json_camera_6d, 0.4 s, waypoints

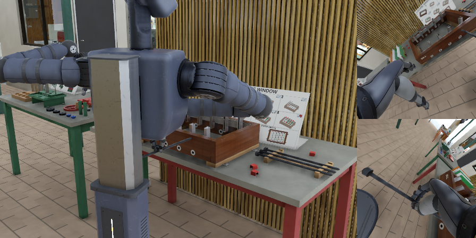R -83 126 1568, 2 96 28, -72 -18 67, 5, tips 15 37 124, 23 57 125, 6 57 125, -10 43 56, -22 41 51. L -379 -128 1690, 1 96 28, -67 22 -71, 96, tips 15 12 123, 21 -106 124, 4 -106 125, -13 -107 122, -28 -104 102. Base. Camera 683, -1 -96 -28
{"right": {"position": [-0.083, 0.126, 1.568], "rotation": [-0.690, 0.217, -0.690, -0.723, -0.184, 0.666], "gripper": 0.005, "thumb": [0.015, 0.037, 0.124], "index": [0.023, 0.057, 0.125], "middle": [0.006, 0.057, 0.125], "ring": [-0.010, 0.043, 0.056], "little": [-0.022, 0.041, 0.051]}, "left": {"position": [-0.379, -0.128, 1.690], "rotation": [0.747, 0.181, -0.640, -0.665, 0.216, -0.715], "gripper": 0.096, "thumb": [0.015, 0.012, 0.123], "index": [0.021, -0.106, 0.124], "middle": [0.004, -0.106, 0.125], "ring": [-0.013, -0.107, 0.122], "little": [-0.028, -0.104, 0.102]}, "base": [0.000, 0.000, 0.000]}

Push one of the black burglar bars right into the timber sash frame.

{"right": {"position": [-0.084, 0.193, 1.586], "rotation": [-0.687, 0.217, -0.693, -0.726, -0.189, 0.661], "gripper": 0.000, "thumb": [0.017, 0.051, 0.119], "index": [0.022, 0.050, 0.123], "middle": [0.006, 0.050, 0.122], "ring": [-0.010, 0.043, 0.056], "little": [-0.021, 0.041, 0.052]}, "left": {"position": [-0.378, -0.128, 1.690], "rotation": [0.747, 0.181, -0.640, -0.665, 0.217, -0.715], "gripper": 0.096, "thumb": [0.015, 0.012, 0.123], "index": [0.021, -0.106, 0.124], "middle": [0.004, -0.106, 0.125], "ring": [-0.013, -0.107, 0.122], "little": [-0.028, -0.104, 0.102]}, "base": [0.000, 0.000, 0.000]}
